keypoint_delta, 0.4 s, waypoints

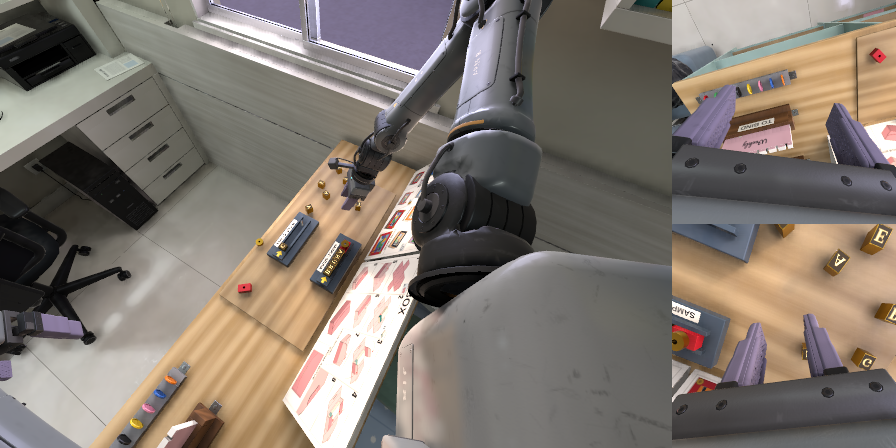R 33 700 488, -32 95 -1, -2 0 100, 40. L -470 466 38, 1 100 6, 83 -4 56, 94. Base. Head -81 60. Camera 796, 0 87 50, 100 0 0

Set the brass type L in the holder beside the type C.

R536526518491500516514499514 L500500500 B500500500
